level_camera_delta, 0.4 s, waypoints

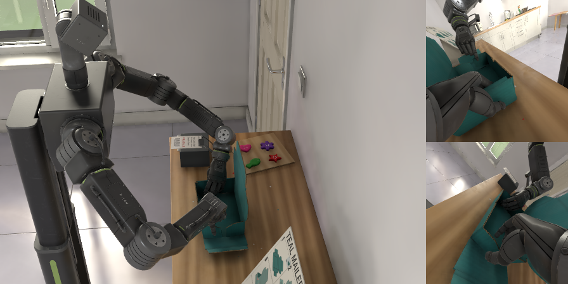R -23 1338 1315, 10 99 0, -3 0 100, 21, tips 12 16 104, 13 62 105, 6 36 63, -8 34 56, -18 33 50. L -48 1375 1531, -34 94 -8, -4 7 100, 3, tips 14 -31 104, 18 -47 105, 4 -46 105, -10 -46 101, -22 -44 91. Base. Camera 1397, -1 60 80, 100 2 0

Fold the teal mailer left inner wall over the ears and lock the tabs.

R500507500500500500498t500503500i500497500m500500500r500500500l500500500 L500501500500500500497t503465479i498520489m500506496r500502499l500501499 B500500500
